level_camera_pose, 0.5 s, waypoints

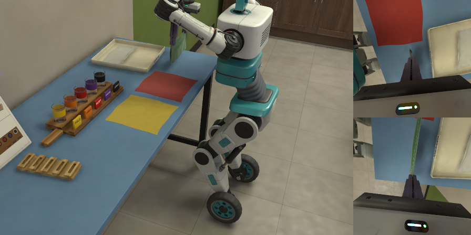R 81 798 2113, -6 100 3, -93 -7 35, 2. L 15 799 1934, -6 100 3, -94 -7 35, 2. Base. Camera 961, 2 55 83, 100 -4 0
R520699778494600503407493535002 L504700734494600503406493535002 B500500500

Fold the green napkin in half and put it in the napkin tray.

R497698780473596509408472528000 L484699734473596508408471528000
